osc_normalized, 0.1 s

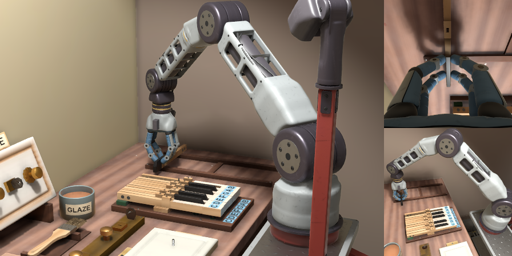R 840 -368 48, 0 0 -100, -100 -2 0, 7, tips 19 -11 147, 18 12 147, -18 12 147, -18 -12 147. Camera 11 1376 708, 37 -89 -28, -92 -39 1

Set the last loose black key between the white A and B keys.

[0.000, 0.000, 0.000, 0.000, 0.000, 0.000, 1.00, 0.000, 0.033, -0.020, 0.000, -0.048, -0.032, 0.000, -0.045, -0.031, 0.000, 0.049, -0.031]
